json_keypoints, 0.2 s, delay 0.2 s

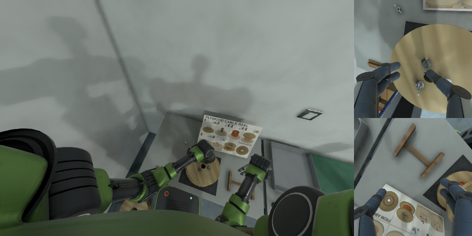R 352 -422 188, 0 0 -100, -56 83 0, 112, tips 0 -65 145, 12 64 147, -12 64 147. L 359 -109 153, 2 28 -96, -6 -96 -28, 53, tips 0 36 145, 12 -34 146, -12 -34 146. Base. Camera 103 9 1033, 55 9 -83, 15 -99 0
{"right": {"points": [352.5, -422.4, 307.7, 388.9, -476.6, 187.4, 315.3, -367.4, 188.0], "thumb": [0.0, -65.0, 145.5], "index": [11.5, 63.8, 146.8], "middle": [-11.5, 63.8, 146.9]}, "left": {"points": [356.4, -142.3, 268.7, 356.6, -143.8, 143.3, 361.2, -74.0, 163.6], "thumb": [0.0, 36.2, 145.3], "index": [11.5, -33.6, 146.3], "middle": [-11.5, -33.8, 146.3]}, "base": [0.0, 0.0, 0.000]}

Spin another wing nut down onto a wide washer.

{"right": {"points": [352.5, -422.1, 307.8, 389.1, -476.5, 187.5, 315.2, -366.9, 188.1], "thumb": [0.0, -64.8, 145.9], "index": [11.5, 63.9, 146.7], "middle": [-11.5, 63.9, 146.9]}, "left": {"points": [359.0, -116.5, 268.4, 359.1, -117.6, 143.1, 363.8, -48.5, 163.2], "thumb": [0.0, 34.5, 145.4], "index": [11.5, -33.7, 146.3], "middle": [-11.5, -33.4, 146.2]}}
